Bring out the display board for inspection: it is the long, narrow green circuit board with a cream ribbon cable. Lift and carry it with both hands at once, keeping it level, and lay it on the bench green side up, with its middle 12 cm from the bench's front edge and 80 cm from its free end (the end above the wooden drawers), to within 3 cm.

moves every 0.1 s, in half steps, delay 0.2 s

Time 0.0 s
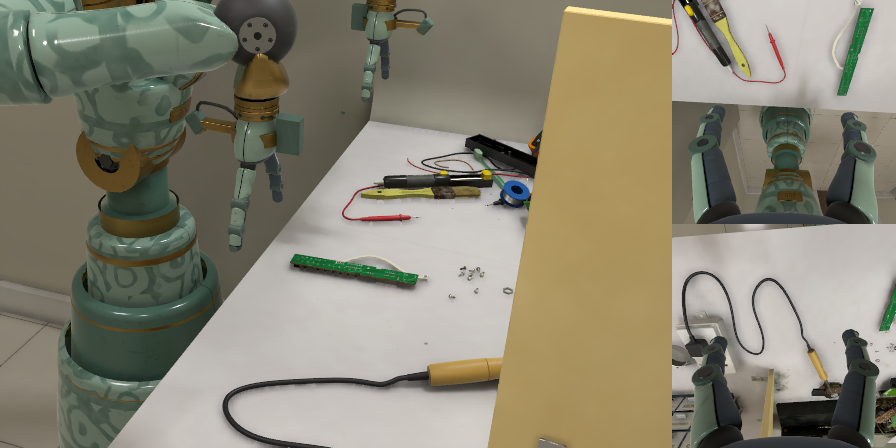C528 R483581405500600500530500595083t500451596i500549597e421547404 L514579495500600500470500405083t500550596i500451597e518544558

R498498502 L498498502
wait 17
R500500506t500501500i500499500 L500500502t500499500i500501500
R500506514t500508499i500489497 L500508496t500491499i500511497
R502514526t500512496i500488496 L500518488t500488496i500512496
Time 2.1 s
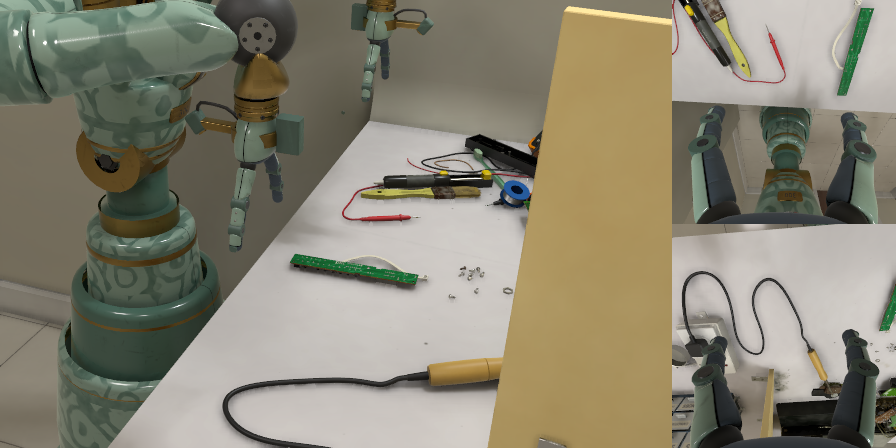C528 R483582405500600500530500595083t500451596i500549597e421547404 L514579495500600500470500405083t500549596i500451597e518544558

R503532548500500502500t500511493i500489492 L500534474t500489493i500512492
R507546570500498504500t500509491i500489489 L502550460500498500500t500491492i500512490
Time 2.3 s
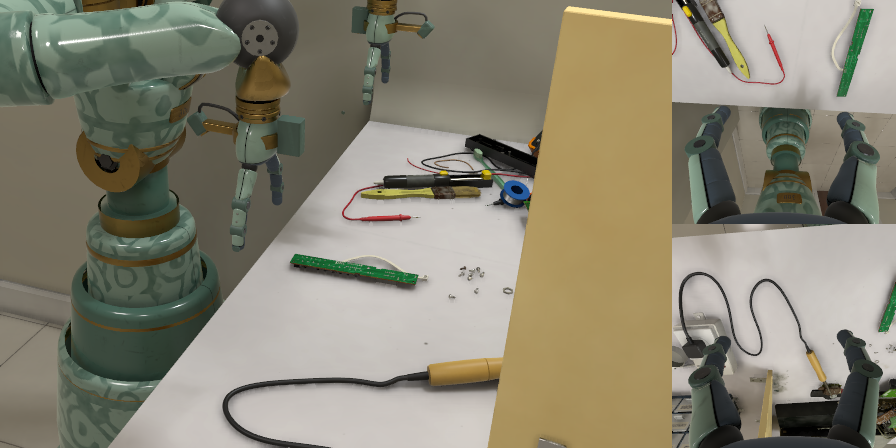C528 R484583408500600500530500595070t500458596i500539596e421548404 L514581494500600500470500405070t500541596i500461595e518545556

R507552578t500513491i500490491 L502556454t500487492i500511492
R507554580502498502500t500511494i500490495 L502558454t500489494i500510495
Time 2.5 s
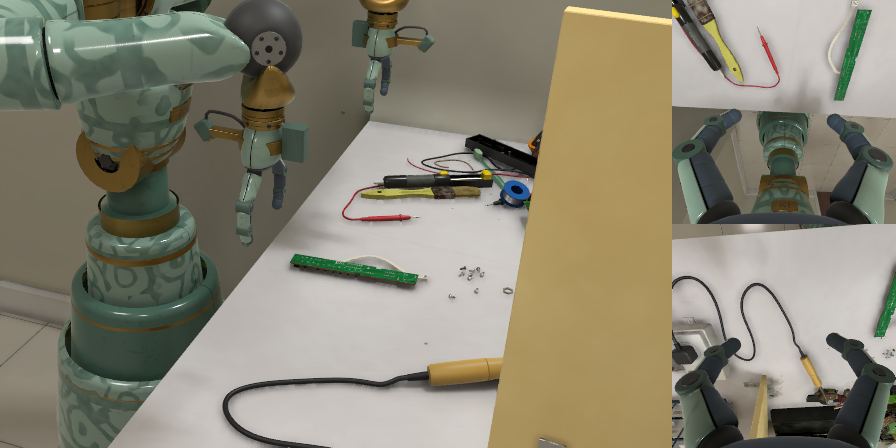C528 R485588415498600500529501596056t500465590i500532590e423549404 L515586489500600501471500404056t500535590i500468590e519548552

R507554580502498502500t500508497i500496498 L502558454498498500500i500503498
R507554580t500504499 L502556454t500496498i500503499
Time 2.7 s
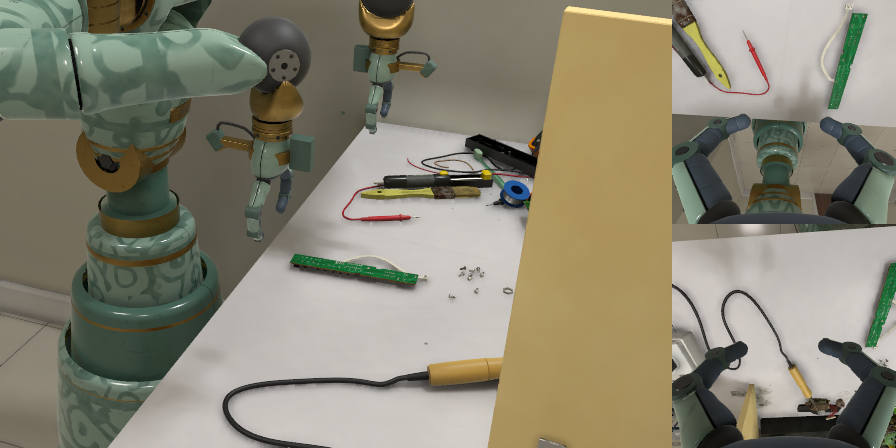C528 R485595423497600501529500596042t500474585i500526585e426550404 L515593484500600501471501404041t500526586i500475586e518551547

R507552578500500504500i500498500 L502556456t500498500
R507552578 L502556456500498498500
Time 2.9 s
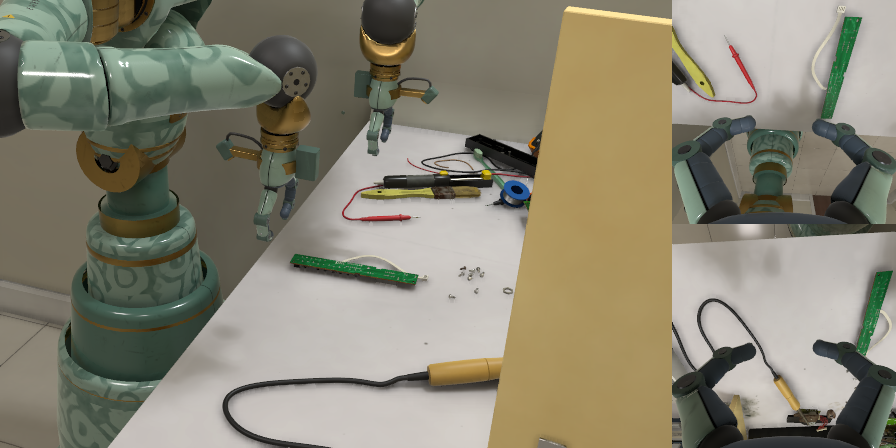C528 R486601432497600501528500596037t500477584i500524585e431553404 L516599479499600500472500404037t500524584i500476585e518554542

R507554580502498502500e566524517 L502556454
R507554578502498502500 L502556454
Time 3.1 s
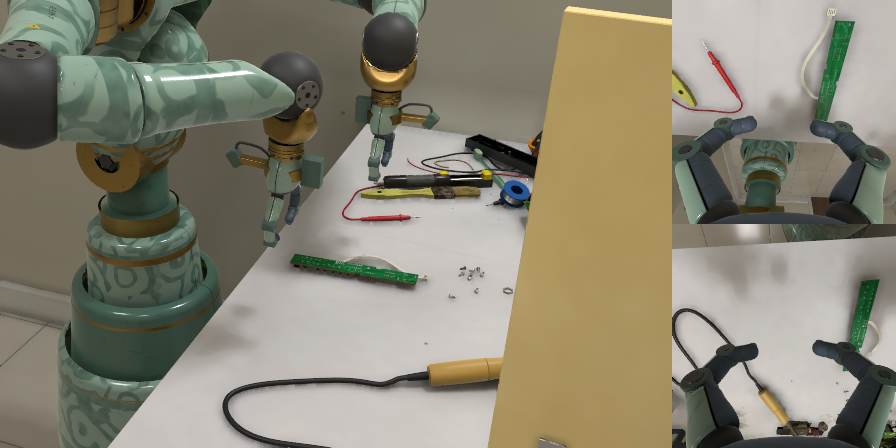C528 R487607440495600501528501596035t500477584i500523585e437556405 L516606474500600500472500404035t500523585i500477585e516558537

R507552578500498502500 L502556454
R507550576500498504500 L502556456498498500500
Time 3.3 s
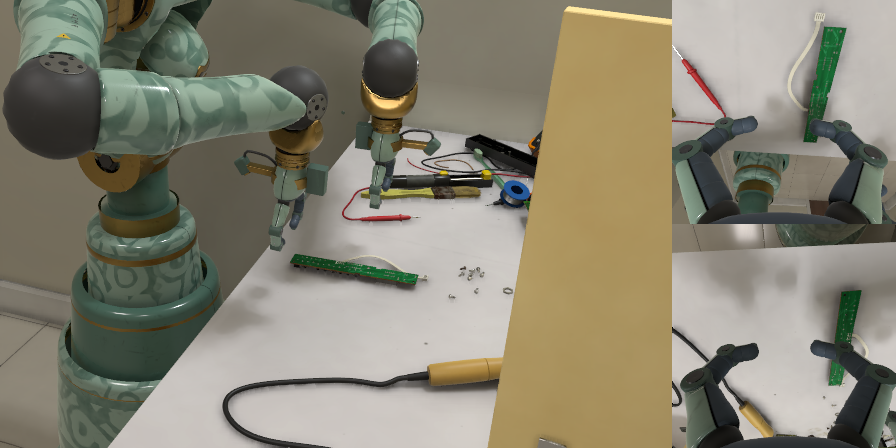C528 R488613449494600502527500596034t500477584i500523585e444558407 L517612468500600500473500404035t500523585i500477585e514561531

R505544564 L502546464
R505534552 L502536472
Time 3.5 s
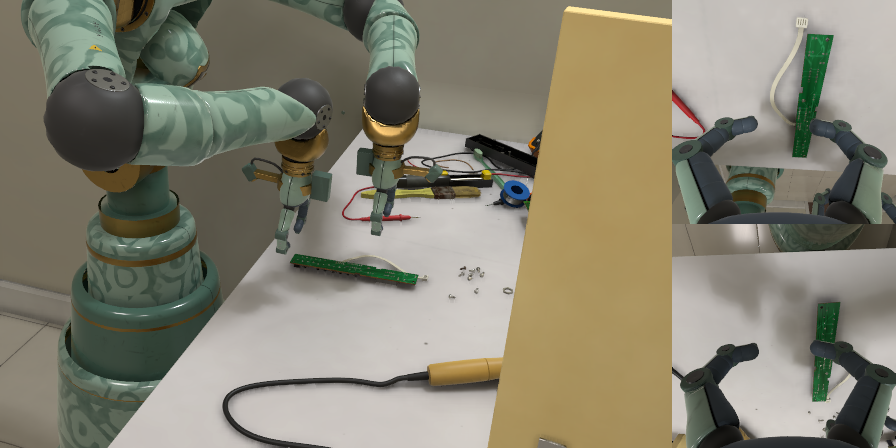C528 R489619457493600502527501596034t500477584i500522585e451563410 L517619463500600500473500404035t500523585i500477585e511564525

R504522536502500500500 L500524482
R500512522 L498514490
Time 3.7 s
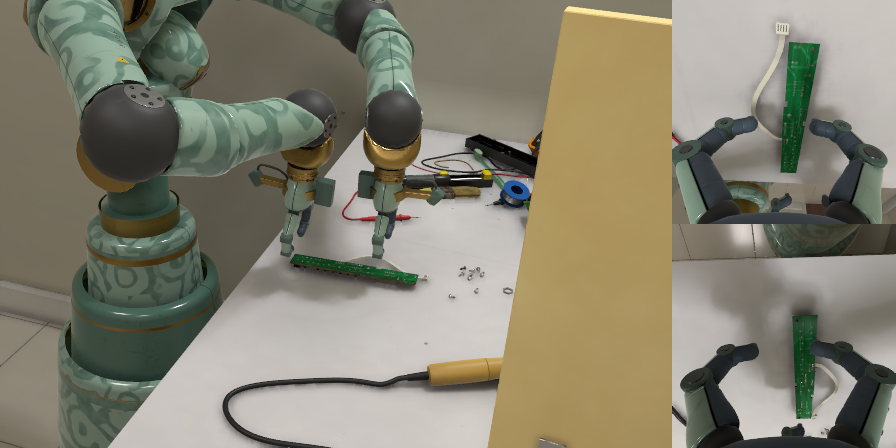C528 R490623463492600502527501596034t500477584i500522585e456566413 L518623459500600500473500404035t500523585i500477585e509567521

R498506510 L498504496
R500500504
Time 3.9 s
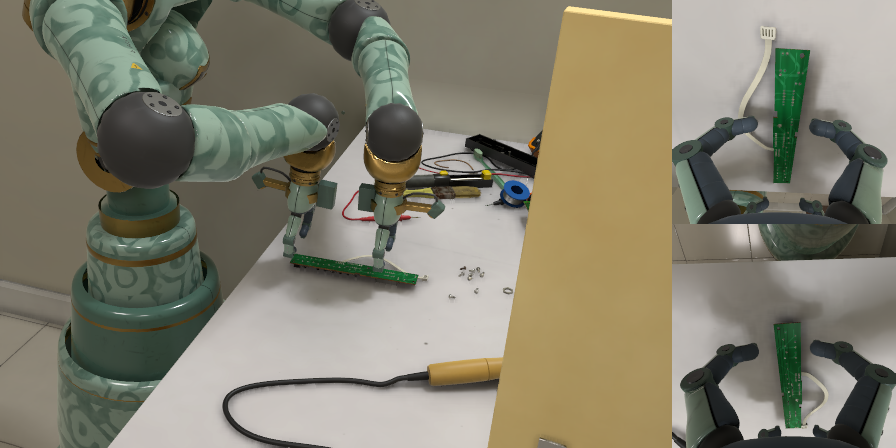C528 R490624465492600503527500596034t500477584i500522585e457568414 L518625458500600500473500404035t500523585i500477585e507568519

R500498502
hold
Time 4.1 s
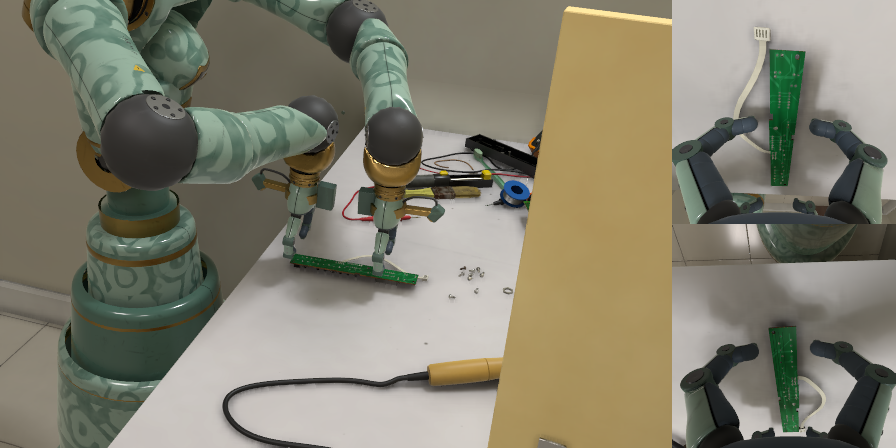C528 R490625465492600503527500596034t500477584i500522585e457568415 L518625458500600500473500404035t500523585i500477585e507568519

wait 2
L498496504
R498496502
L498496504
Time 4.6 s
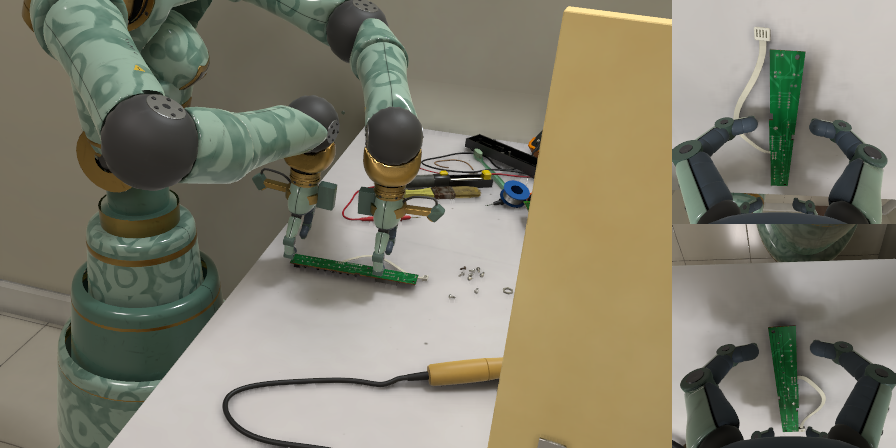C528 R490625465492600503527500596034t500477584i500522585e457568415 L518625458500600500473500404035t500523585i500477585e507568519

hold
hold
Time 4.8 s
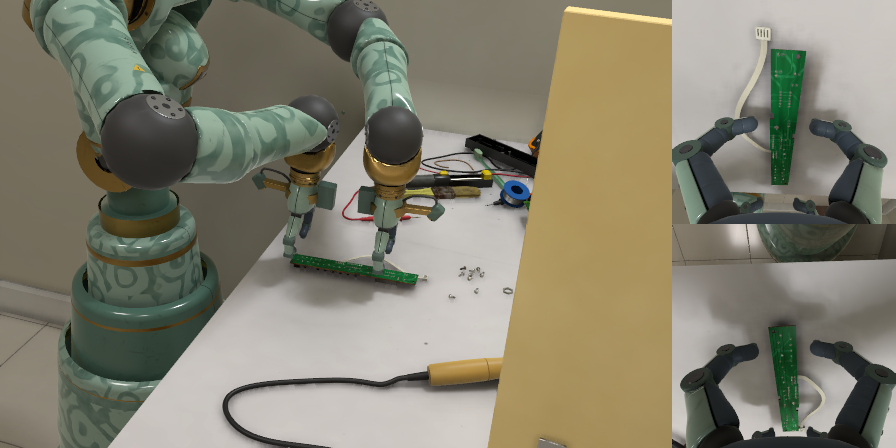C528 R490624465492600503527500596034t500477584i500522585e457568415 L518625458500600500473500404035t500523585i500477585e507568519

R498510502498498502500 L498510502500498500500
R498522502 L500522502
R500526502 L500524502
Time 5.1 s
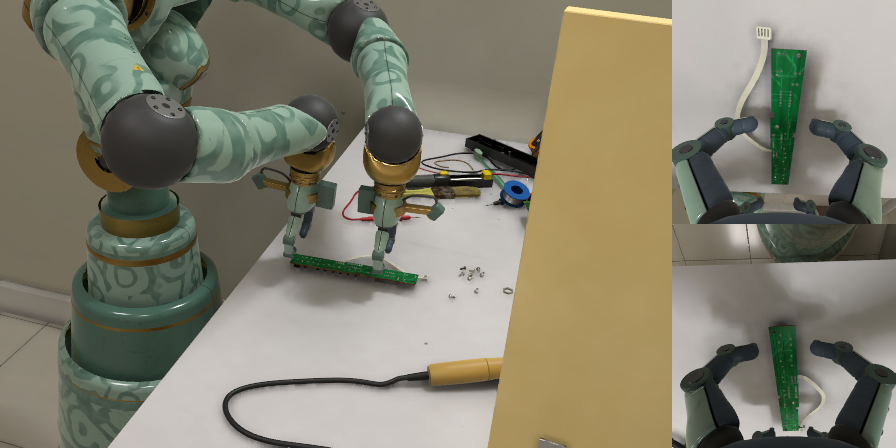C528 R490625465492600502526500596034t500477584i500522585e458568415 L518625458500600500474500404035t500523585i500477585e507568519

R500524502t500503500i500495500 L500520502t500497500i500505500
R500516502 L498516502
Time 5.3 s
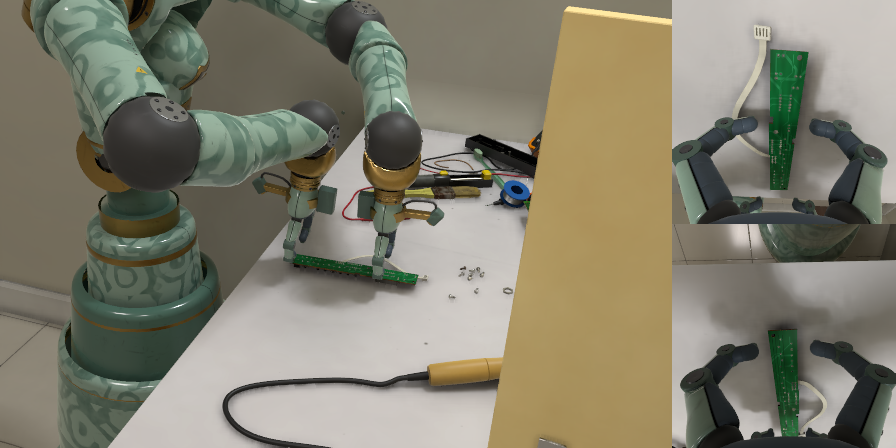C528 R490628465491600502526501597034t500477584i500522585e458570416 L518628458500600500474500403035t500523585i500477585e506569518

R498510502t500503500i500495500 L498510502t500497500i500505500
Rt500502500i500495500 Lt500497500i500505500
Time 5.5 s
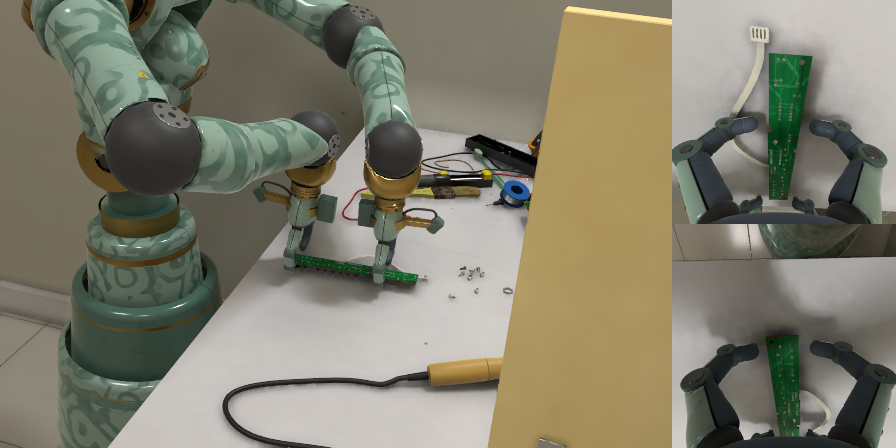C528 R490630465491600502526501597030t500479584i500520585e458571416 L518630458500600500474500403031t500521585i500479585e505571518

Rt500502500i500495500 Li500505500
Rt500503500i500495500 Lt500497500i500505500
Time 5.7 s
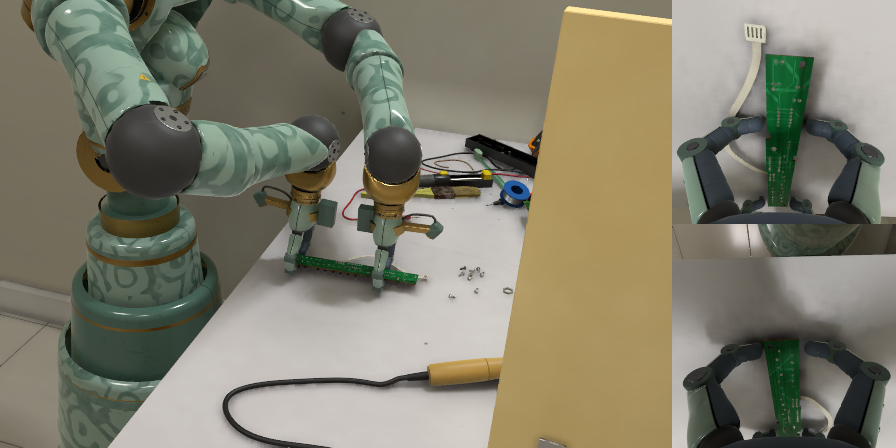C528 R490631465491600502526501597026t500481584i500518585e458571416 L518631458500600500474500403026t500520585i500482585e505571518

Rt500503500i500495500 Lt500497500i500505500
Rt500499500i500499500 Lt500500499i500501499
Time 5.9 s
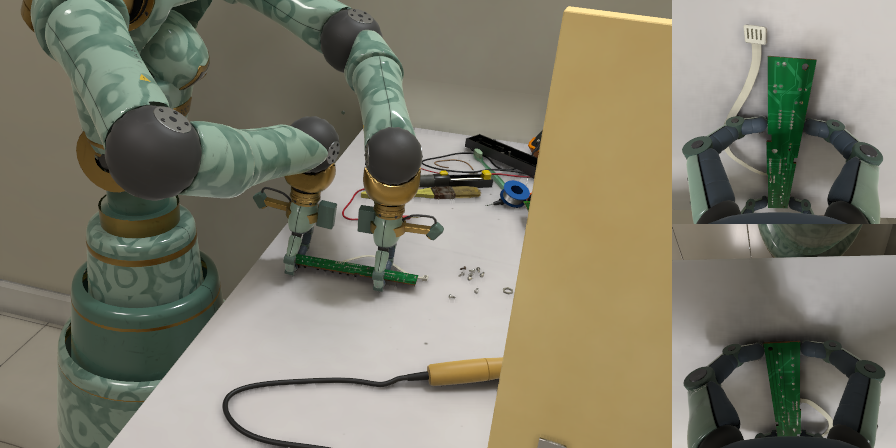C528 R490631465491600502526501597022t500482584i500515585e458571416 L518631458500600500474500403022t500518585i500485585e505571518

Rt500502499i500496498 Lt500497498i500505497
Rt500505498i500492496 Lt500495497i500509495
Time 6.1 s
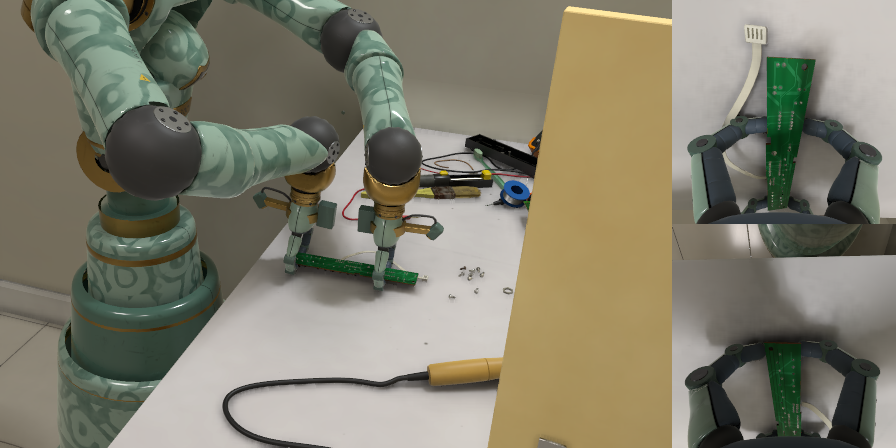C528 R490631465491600502526501597018t500483584i500512585e458571416 L518631458500600500474500403018t500516585i500487585e505571518

Rt500507497i500490495 Lt500494497i500510495
Rt500506498i500491496 Lt500495498i500508497
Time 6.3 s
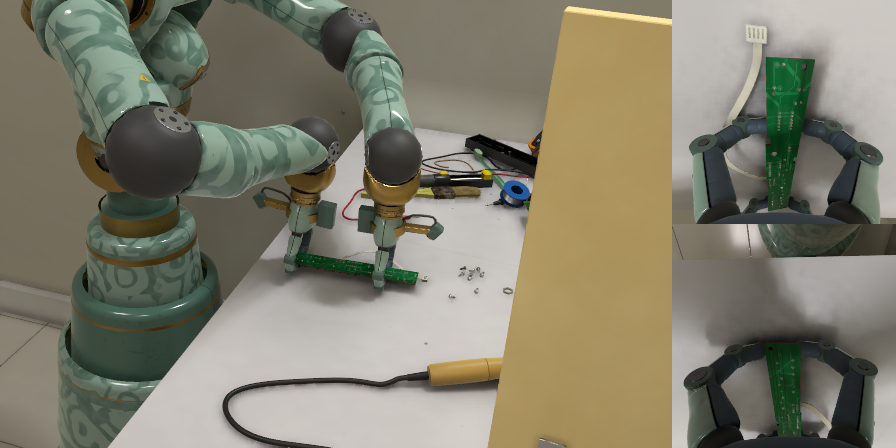C528 R490631465491600502526501597017t500483584i500511584e458571416 L518631458500600500474500403017t500516584i500488584e505571518

Rt500506498 Lt500495498
Lt500494498i500507498
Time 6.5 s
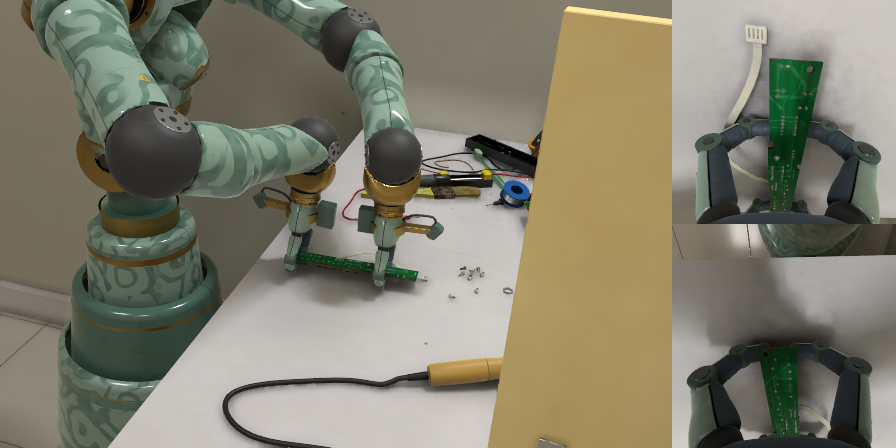C528 R490631465491600502526501597010t500486583i500507582e458571416 L518631458500600500474500403011t500514583i500492582e505571518

R500492502i500492497 L498492504
R500484502t500506497 L498484504t500493497i500508496
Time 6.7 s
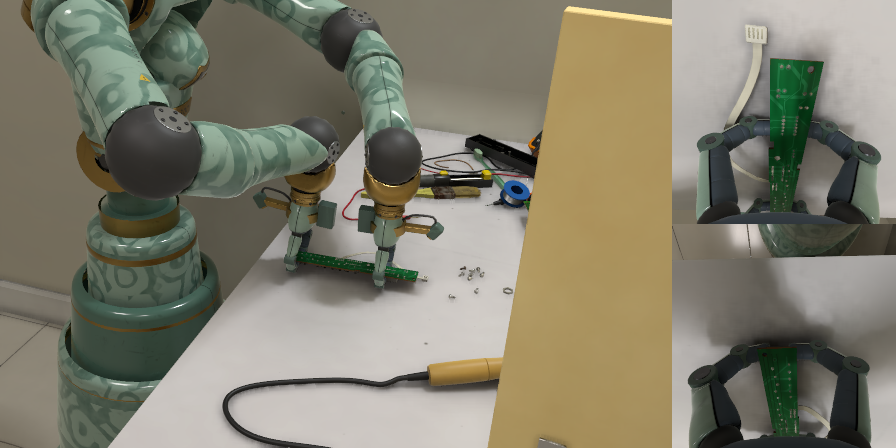C528 R490631465491600502526501597010t500487583i500507583e458571416 L518631458500600500474500403011t500514583i500492583e505571518

R498472502 L498472502
R498466502i500491495 L498466502i500510495
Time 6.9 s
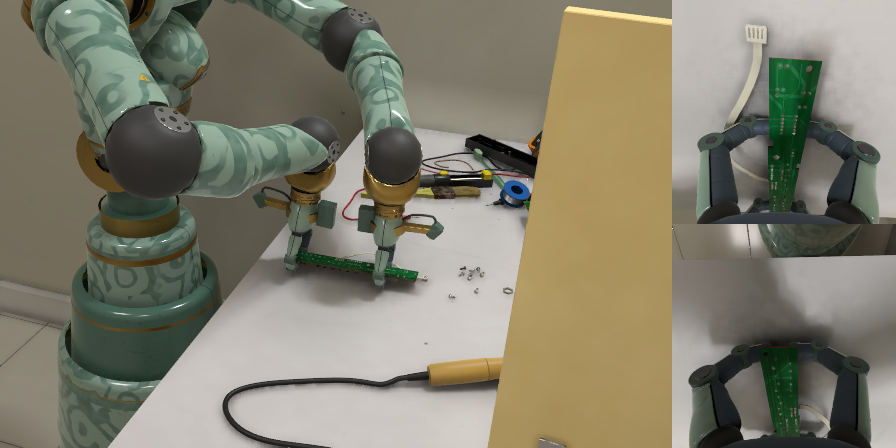C528 R490630465491600502526501597009t500487584i500507584e458570416 L518630458500600500474500403011t500513584i500492584e506570518

R500466502 L498464502
R498470502 L498470502
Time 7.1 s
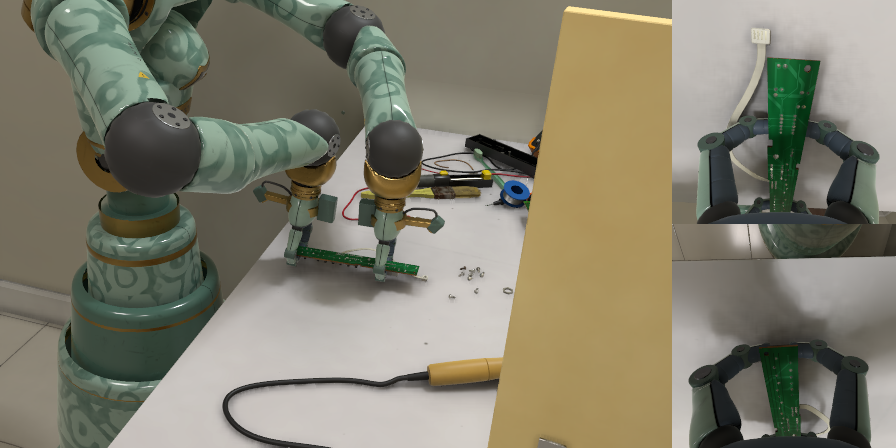C528 R490627465491600502526501597009t500487584i500508584e458569415 L518627458500600500474500403010t500513584i500492584e507568519

R498480502 L498482502
L498492504
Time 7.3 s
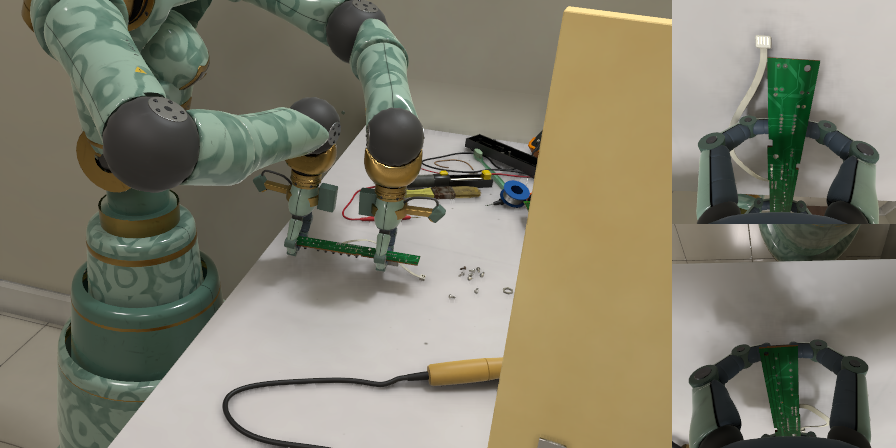C528 R490624465491600502526501597009t500487584i500507584e458567415 L518624458500600500474500403010t500513584i500492584e508567519

L498496504502500500500
hold
